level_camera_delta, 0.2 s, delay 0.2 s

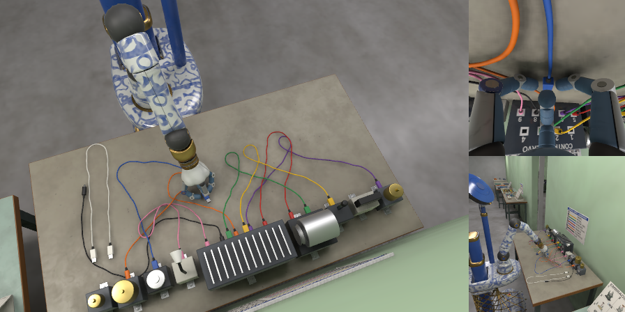R -70 1075 316, 30 84 -46, 95 -27 13, 29, tips 0 -23 133, 20 12 132, 18 -10 95. Base. Camera 1086, 2 92 40, 100 -2 0

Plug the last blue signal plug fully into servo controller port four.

R500501500500500500494t500501504i490494503m499500500 B500500500
